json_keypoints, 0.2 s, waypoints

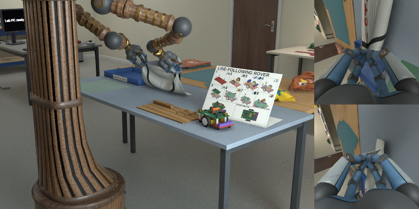R 694 -187 963, 77 0 -64, -45 71 -54, 6, tips 0 -12 179, 11 0 178, -1 13 177, -11 3 177. L 693 191 963, 71 0 -70, -50 -71 -50, 3, tips 0 13 179, 13 0 178, 0 -10 178, -10 -2 178. Base. Camera -1118 -2145 1467, 62 74 -27, 77 -64 -1
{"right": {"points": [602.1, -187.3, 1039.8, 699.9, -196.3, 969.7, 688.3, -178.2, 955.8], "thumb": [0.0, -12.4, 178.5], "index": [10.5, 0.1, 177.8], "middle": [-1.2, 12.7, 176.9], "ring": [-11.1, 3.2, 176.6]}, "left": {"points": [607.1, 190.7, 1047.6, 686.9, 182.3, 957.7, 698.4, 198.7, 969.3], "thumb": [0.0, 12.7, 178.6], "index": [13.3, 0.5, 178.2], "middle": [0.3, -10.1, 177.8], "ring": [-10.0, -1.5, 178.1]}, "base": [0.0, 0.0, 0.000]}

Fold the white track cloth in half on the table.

{"right": {"points": [582.7, -187.9, 1026.6, 678.9, -195.0, 954.4, 669.5, -180.5, 943.4], "thumb": [0.0, 11.2, 162.5], "index": [-21.5, 0.2, 154.0], "middle": [-0.3, -16.4, 154.9], "ring": [18.1, 0.4, 154.5]}, "left": {"points": [587.0, 190.6, 1034.4, 667.4, 183.1, 945.1, 677.4, 197.3, 955.1], "thumb": [0.0, -11.1, 162.6], "index": [-20.0, 0.4, 153.8], "middle": [0.1, 21.6, 153.5], "ring": [23.8, 0.5, 152.6]}, "base": [-0.1, -0.2, 0.000]}
